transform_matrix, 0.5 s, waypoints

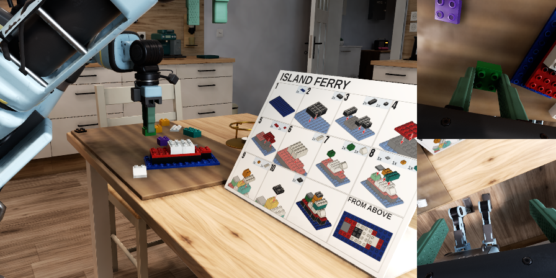R 419 -199 371, 0 0 -100, 0 -100 0, 110. L 429 294 88, 0 0 -100, 6 -100 0, 30. Base. Camera 190 -823 341, 34 91 -25, 94 -35 0
right matrix: 1.000 0.000 0.000 0.419 0.000 -1.000 0.000 -0.199 0.000 0.000 -1.000 0.371; gripper: 0.110
left matrix: 0.998 0.065 -0.002 0.429 0.065 -0.998 0.001 0.294 -0.002 -0.001 -1.000 0.088; gripper: 0.030
base: 0.000 0.000 0.000

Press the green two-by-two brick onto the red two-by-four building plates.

left matrix: 0.993 -0.117 0.003 0.425 -0.117 -0.993 -0.005 0.191 0.004 0.004 -1.000 0.088; gripper: 0.019
